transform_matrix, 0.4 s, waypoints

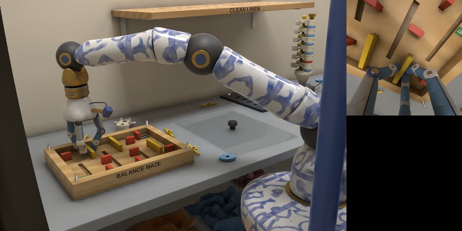R 464 450 37, -1 -4 -100, 0 100 -4, 9, tips 0 -17 147, 7 7 145, -7 7 145. Base. Camera -449 739 433, 81 -50 -32, -54 -84 -3
matrix: -1.000 -0.003 -0.005 0.464 -0.003 0.999 -0.040 0.450 0.005 -0.040 -0.999 0.037; gripper: 0.009; thumb: 0.000 -0.017 0.147; index: 0.007 0.007 0.145; middle: -0.007 0.007 0.145
base: 0.000 0.000 0.000

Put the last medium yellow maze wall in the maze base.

matrix: -1.000 -0.003 -0.005 0.464 -0.003 0.999 -0.039 0.451 0.005 -0.039 -0.999 0.049; gripper: 0.018; thumb: 0.000 -0.021 0.147; index: 0.014 0.009 0.146; middle: -0.013 0.010 0.146
